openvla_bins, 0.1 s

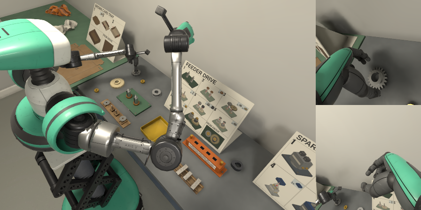R 58 -273 809, -36 -11 93, 78 -58 24, 10, tips 15 29 124, 15 64 125, 6 44 74, -10 41 66, -21 39 59. L -148 -259 1414, 2 67 74, 6 74 -67, 76, tips 15 -1 125, 23 -92 126, 6 -92 126, -10 -40 66, -22 -39 60. Base. Camera 938, 0 -67 -75

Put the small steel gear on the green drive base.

128 128 128 128 128 128 25 128 128 128 128 128 128 128 128 128 128 128 128 128 128 128 128 129 129 128 128 128 204 128 128 128 128 128 128 128 128 128 128 128 128 128 128 128 128 128 128
